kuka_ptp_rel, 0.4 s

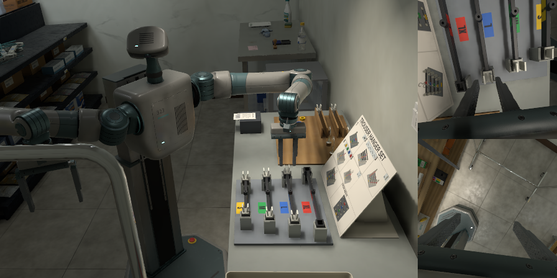R joints 61 124 -43 128 -64 97 -135, 221 -567 283, 0 0 -100, -54 -84 0, 128. L joints 85 50 -80 122 91 -97 19, 508 240 119, 0 0 -100, -79 -61 0, 40. Torso joints 692. Base. Camera 1255 -946 974, -62 63 -47, 74 67 -8

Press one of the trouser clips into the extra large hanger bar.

R: PTP_REL {A1 -0.04, A2 -0.06, A3 -0.02, A4 -0.07, A5 -0.04, A6 0.00, A7 -0.02}
L: PTP_REL {A1 0.00, A2 12.21, A3 2.53, A4 2.70, A5 2.16, A6 -1.25, A7 -9.29}
